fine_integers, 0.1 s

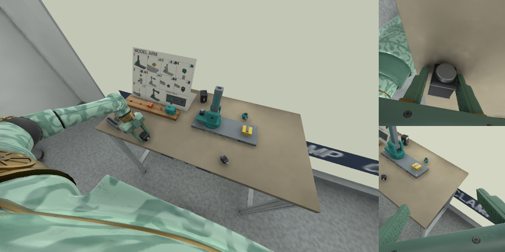R 290 -471 353, 77 40 -50, 61 -69 38, 110. L 382 385 16, -9 -44 -90, 98 -19 0, 43. Base. Head 21 52. Camera 125 27 580, 57 22 -79, 36 -93 0
28999,-47059,35267,-24148,-12288,-15670,11000,38217,38478,1648,21642,17862,-5104,4312,0,0,0,3674,9088

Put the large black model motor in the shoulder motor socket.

28996,-47072,35263,-24149,-12293,-15675,11000,38150,38444,1608,21635,17859,-5082,4012,-2,4,2,3669,9088
